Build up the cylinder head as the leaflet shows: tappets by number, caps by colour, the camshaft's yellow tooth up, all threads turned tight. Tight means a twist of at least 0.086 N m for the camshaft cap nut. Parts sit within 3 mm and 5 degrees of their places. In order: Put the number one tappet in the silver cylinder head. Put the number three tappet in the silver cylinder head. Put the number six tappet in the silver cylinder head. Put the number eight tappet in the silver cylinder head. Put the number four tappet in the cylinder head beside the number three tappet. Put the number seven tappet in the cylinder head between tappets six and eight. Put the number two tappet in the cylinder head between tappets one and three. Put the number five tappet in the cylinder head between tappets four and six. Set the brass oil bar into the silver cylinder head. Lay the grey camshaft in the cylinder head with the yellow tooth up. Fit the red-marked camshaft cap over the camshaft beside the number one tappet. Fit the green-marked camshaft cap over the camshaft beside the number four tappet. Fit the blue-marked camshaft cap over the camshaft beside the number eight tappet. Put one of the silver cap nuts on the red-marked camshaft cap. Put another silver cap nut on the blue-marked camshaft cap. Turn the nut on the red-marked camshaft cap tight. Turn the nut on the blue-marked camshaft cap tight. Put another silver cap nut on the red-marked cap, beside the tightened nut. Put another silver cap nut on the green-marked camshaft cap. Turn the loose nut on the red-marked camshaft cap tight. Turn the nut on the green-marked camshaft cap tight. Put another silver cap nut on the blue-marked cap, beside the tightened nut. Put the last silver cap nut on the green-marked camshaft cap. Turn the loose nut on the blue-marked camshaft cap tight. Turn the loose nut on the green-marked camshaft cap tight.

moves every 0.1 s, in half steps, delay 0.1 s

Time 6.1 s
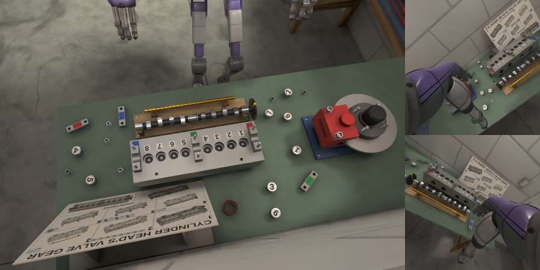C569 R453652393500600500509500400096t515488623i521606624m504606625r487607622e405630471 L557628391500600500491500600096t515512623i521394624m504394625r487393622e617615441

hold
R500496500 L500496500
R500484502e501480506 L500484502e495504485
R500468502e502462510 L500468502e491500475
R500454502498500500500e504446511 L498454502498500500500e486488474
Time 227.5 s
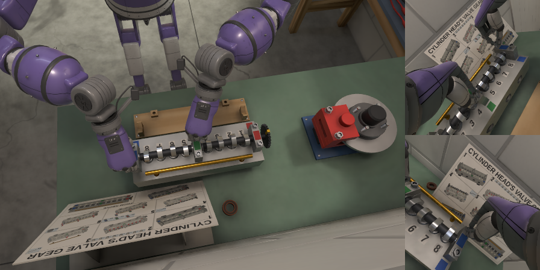C569 R457678295500600500534500406001t516536624i516559626m506545563r490543555e382629353 L499678317500600500525500597001t515464624i516440625m507455563r490457556e554633398

hold
L500502500
Rt500511497 Lt502490497i501508498
Rt500505499i500494499 Lt501495499i501504499
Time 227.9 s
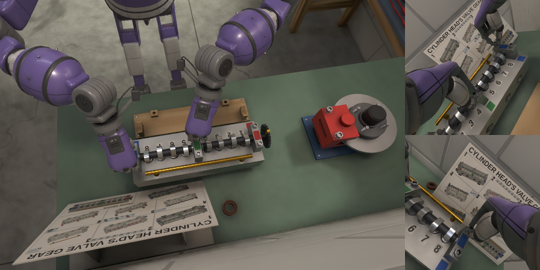C569 R457679295500600500534500406001t517537624i516560626m506545563r490543555e382629353 L499678317500600500525500597002t515464624i516440625m507455563r490457556e554633398

Rt500499500i500499500 Lt500501500i500501500
Ri500501500 Li500499500
Rt500498500i500501500 Lt500502500i500499500
Rt500498500i500502500 Lt500502500i500498500
Rt500497500i500503499 Lt500502500
Rt500497500i500503499
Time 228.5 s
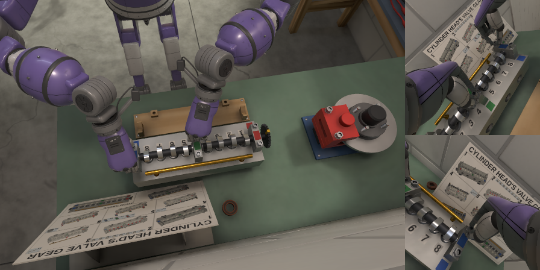C569 R457679295500600500534500406004t517535624i516563626m506545563r490543555e382629353 L499679317500600500525500597005t515466624i516439625m507455563r490457556e554633398

Rt500497500i500501500m500500502r500499502 Lt500502500m500501504r500501504
Rt499498500m500499505r500499505 Lt500502500r500503506
Rt499498500m500499504r500499505 Lt500502500i499499500m500501508r500503507
R513498505m500499507r500499505 L513498495r500501505
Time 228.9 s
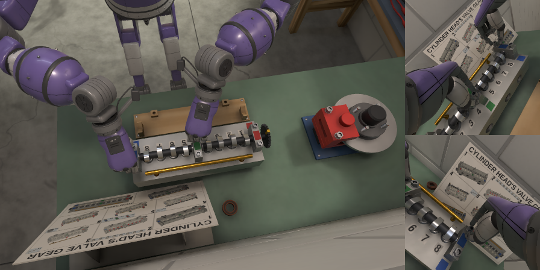C569 R457679295500600500534500406008t516531624i516565626m506544565r490542558e382629353 L499679317500600500525500597007t515469624i516437625m507456565r490459559e554633398

R533498512t499499500i499499499m500500504r500499505 L533498491r500500504
R524498516m500501504r500499505 L529498500m499500502
R492498518m500500502r500499503 L503500522m499500502
R458498507m500500502 L469500529m500500502r500500501
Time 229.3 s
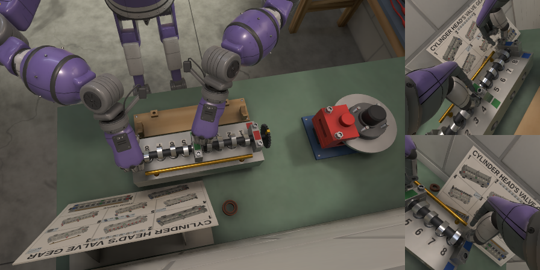C569 R462678297500600500534500406009t515530624i515564625m506544571r490541564e385629353 L503678316500600500525500597008t515470624i515436625m507457571r490460565e555633399

R448500486m500500502 L448498517m500500502
R459502468i500498500m500500502 L448500496e478496472
R477504460i500493499 L463502477i501508498
R515500472i500497500e531494492 L497498466
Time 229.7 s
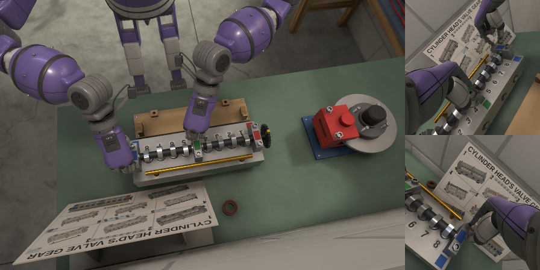C569 R454678295500600500534500406010t515530624i515566626m507543573r490540566e379630354 L496679319500600500525500597010t515470624i515434626m506457574r490460566e554633398

R547500490e543492489 L532500467i500501500
R551500512500500500500 L552500483
R539500533 L554502503i500499501
R514500536t505505500 L537502519t492495499
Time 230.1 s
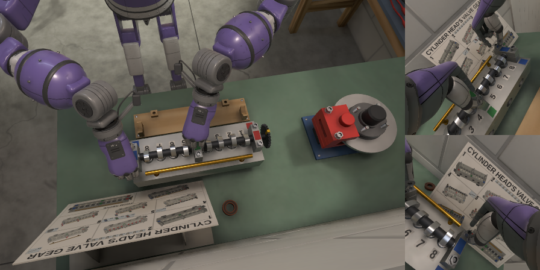C569 R459678292500600500534500406013t511526625i515563626m507543574r490540566e385629353 L498678314500600500525500597013t522474625i515437625m506457574r490460566e552633396

R481502528t502502500 L501502535
R455502509 L468500533t500499500
R446500487 L449498519
R459502468t499500500 L448502496
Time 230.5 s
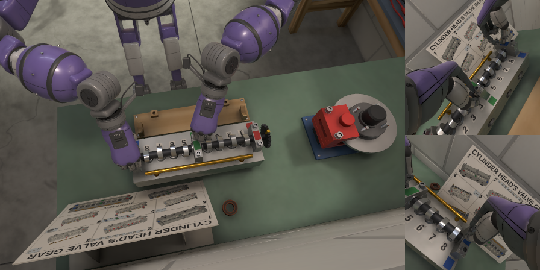C569 R459678298501600500535500406009t515530625i516565626m507543574r490540566e381629354 L501678319500600499525501597009t514470624i515434626m506457574r490460566e556633400

R475502458 L461502478i501507498
R515498472 L495500466
R547498490 L534498466
R552500514e537494490 L552500483
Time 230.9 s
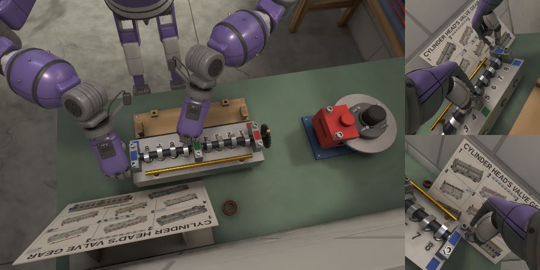C569 R454678292500600500534500406008t515530625i515564626m507543574r490540566e381630354 L494678316500600500525500597008t515470624i515437625m506457574r490460566e551634395

R539500531t503501500 L554500505i500499500
R516500536t506504499 L537502521t491496499e527492529
R481504528 L501502535t496497499
R455502509t500501500 L470500531t499499500
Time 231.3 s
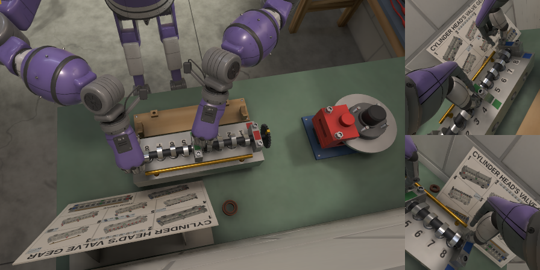C569 R462678296500600500534500406009t515530625i515563626m507543574r490540566e385629353 L503679316500600500525500597009t515471625i515437625m506457574r490460566e555633399

R446500487t499500500 L448500517t501500500
R459500468 L448500495
R477502460 L461500478i501507499
R517498472i500497499 L497498468
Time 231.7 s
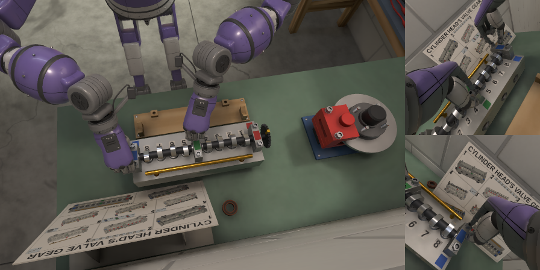C569 R454679295500600500534500406009t515530624i515566626m507543574r490540566e379629354 L496679319500600500525500597010t515470624i515434625m506457574r490460566e554633398

R547500490i500500499 L532500469i500501500
R552500514 L552502483
R539500533i500501500e516494497 L554502503t496499500
R514500536t506505500 L537502521t491495499
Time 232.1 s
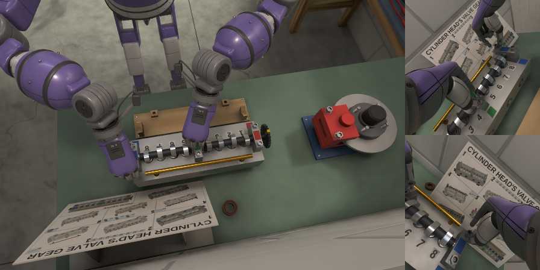C569 R459679293500600500534500406012t510526625i515563625m507543574r490540566e385630353 L498678314500600500525500597013t522474625i515437625m506457574r490460566e552633396

R481500526t502502500 L501502535
R455502509 L468500533t500499499
R446500487 L449498519t501500500e489496486
R459502468t499499500 L448500496
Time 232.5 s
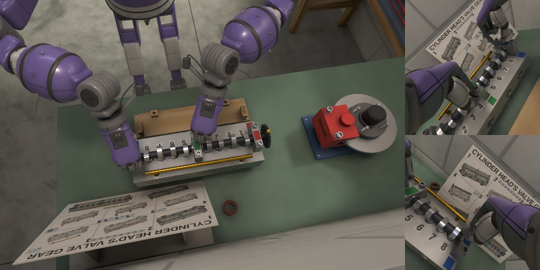C569 R459678298501600500534500406009t516530624i516565625m507543574r490540566e381629354 L501679319500600499525501597009t514469624i515435625m506457574r490460566e556634400

R475502458i499494499 L463502477i501507499
R517500474 L497500466
R547498490 L532500467i500501500
R552500514 L552500483
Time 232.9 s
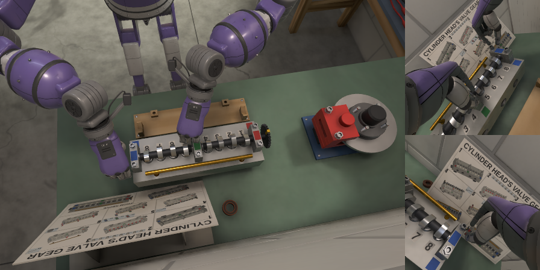C569 R454679292500600500534500406009t515530624i515564625m507543574r490540566e381629354 L494679315500600500525500597009t515470624i515436625m506457574r490460566e551633395

R539500531 L554500505
R516500536t505505499 L539500520t491496499
R481502528t502502500e468494505 L503502534
R455500509 L468500531t500499500
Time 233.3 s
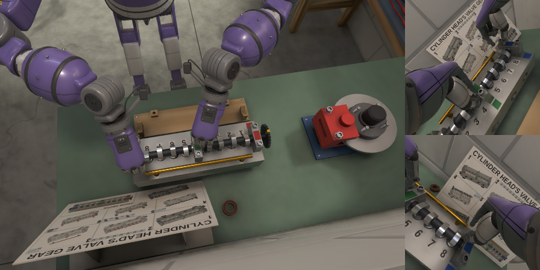C569 R462679296500600500534500406009t515529624i515563625m507543574r490540566e385630353 L503679315500600500525500597009t515471625i515436625m506457574r490460566e555633399

R446500487 L449500519e489498486
R457500468 L448498496
R477502460i499493499 L463502477i501507499
R517502474 L497500466
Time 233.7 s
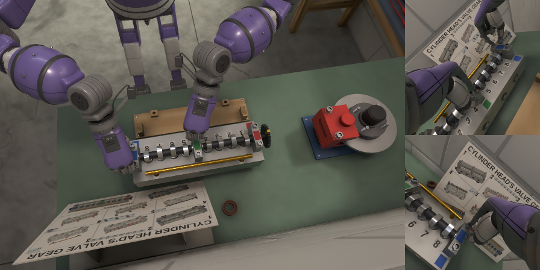C569 R454679295500600500534500406010t515530625i515566626m507543574r490540566e378629354 L496679319500600500525500597010t515470624i515434626m506457574r490460566e554633398

R547500490i500499500 L532500467i500501500
R551500512i500501500 L550500484
R539498531i500501500 L552500505
R514500536t504505499 L537502521t491496499
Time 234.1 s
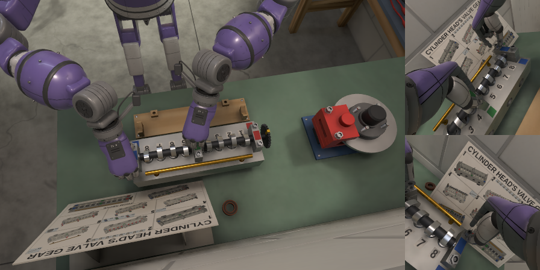C569 R459679293500600501534501406012t512526625i515563625m507543574r490540566e385629353 L498679314500600500525500597012t523474625i515437626m506457574r490460566e552633396

R481502528t501502499 L503502534
R457500507 L470500531t499499500
R448500486e463492510 L448500517
R459502468 L448502496t501500500i500501500
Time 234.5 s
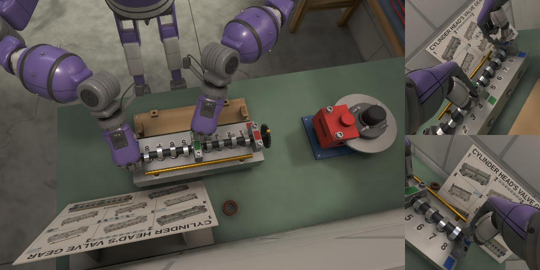C569 R458679298501600500534500406009t516531624i516565626m507543574r490540566e381630354 L501679319500600499525501597009t514470624i515435626m506457574r490460566e556634400

R477502460i499493499 L463502477i501507499
R517500474i500497499 L497500468
R547500490 L532500469i500501500e496490493
R551500512 L550500484
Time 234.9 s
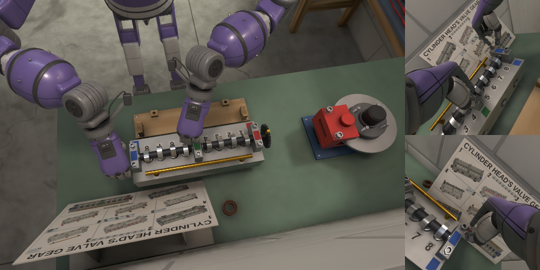C569 R454679292500600500534500406008t516531624i515563625m507543574r490540566e381629354 L494679315500600500525500597008t515470624i515437626m506457574r490460566e551634395

R541498532t502501500i500501500 L554500503i500499500
R525500532t505505500 L545500509t491495499
Rt501502500 Lt496497499
L502500502t500499500
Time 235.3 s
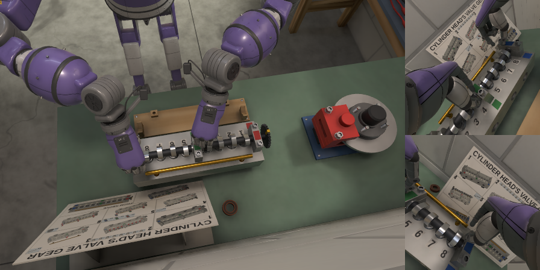C569 R463679296500600500534500406009t515530624i515563625m507543574r490540566e386629353 L504679315500600500525500597009t515471625i515436626m506457574r490460566e555633399

Lt501500500
R500500500
R491500506 L494500511
R472500514 L483500528
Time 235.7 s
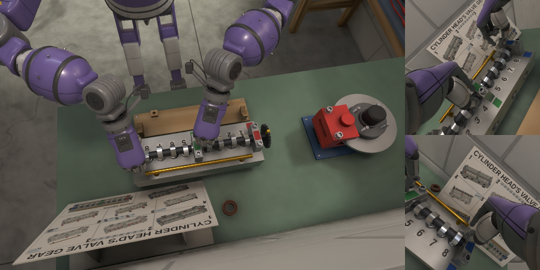C569 R462679296500600500534500406008t515530624i515563625m507543574r490540566e386629353 L504679315500600500525500597008t515470624i515436626m506457574r490460566e555633399

R454500505 L467500529
R448500486 L451500518
R458500466 L448500496
R475502456i499494499e507492496 L461502478i501507498
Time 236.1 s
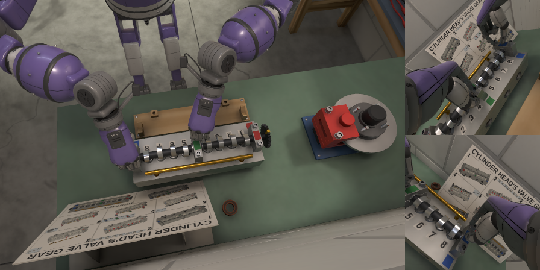C569 R457679297501600500535500406011t515530624i517569626m507543574r490540566e380630354 L499679319500600499524501597012t515470624i514430627m506457574r490460566e555634399

R515498472 L495498466
R547498492i500499500 L532500467i500501500
R554500515 L552500483
R539500533t502501500 L554502505e524490526
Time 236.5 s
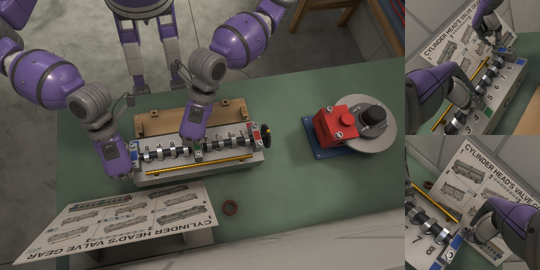C569 R457679291500600500534500406009t513529624i516563625m507543574r490540566e383629353 L496679314500600500525500597010t518471625i515437625m506457574r490460566e551634395

R514502536t505505499 L539502520t491496499
R481502528t502502500 L501500535t496497499
R455504509t501500500 L468502531t500499500
R446500487t500499500 L448498517
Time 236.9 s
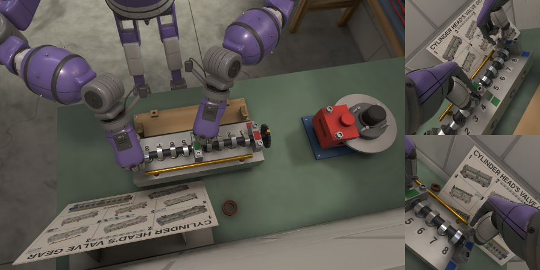C569 R461679298500600500534500406008t515530624i516563625m507543574r490540566e383629353 L503679317500600500525500597009t514470624i515436626m506457574r490460566e556633400

R458500466i499499500 L448500496
R472502455 L461502478i501507498
R515498472 L495498466
R547500490e545494489 L532498467i500501500
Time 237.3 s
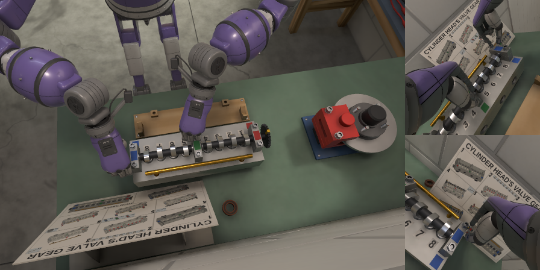C569 R453679293500600500534500406009t516529624i515564626m507543574r490540566e379630354 L494679317500600500525500597009t515470625i515436626m506457574r490460566e552634396

R552500514 L552500485
R539498533t502502500 L554502505i500499500
R514502536t504506500 L537502521t490496499
R481502528t501502500 L503502534
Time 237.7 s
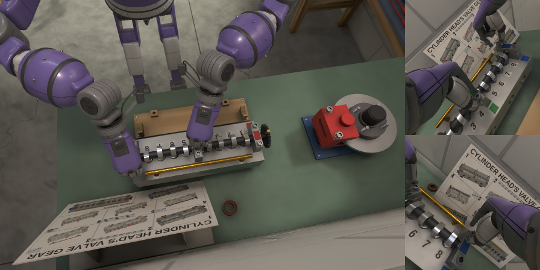C569 R461679295500600500534500406011t514528624i515564626m507543574r490540566e386629353 L501679314500600500525500597011t518473625i515437625m506457574r490460566e553634398

R455500507 L470500531t499499499
R446500487 L448500517t501500500e488498484
R459502468 L448500496
R477502460i499493498 L463502477i501507499
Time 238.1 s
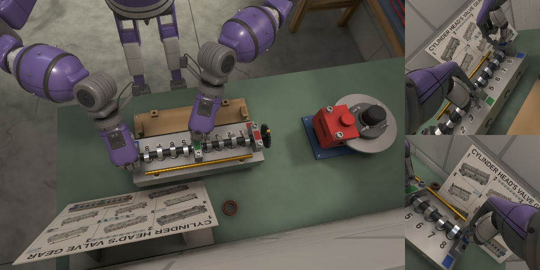C569 R457679297501600500535500406011t515530624i516570627m507543574r490540566e380629354 L499679319500600499524501597011t514470624i514430626m506457574r490460566e555634399

R517496472i500497499 L497498466
R547500490e545494489 L532500467i500501500
R554500513i500501500e537494490 L552500483
R539500533t502501500e518496496 L554500505
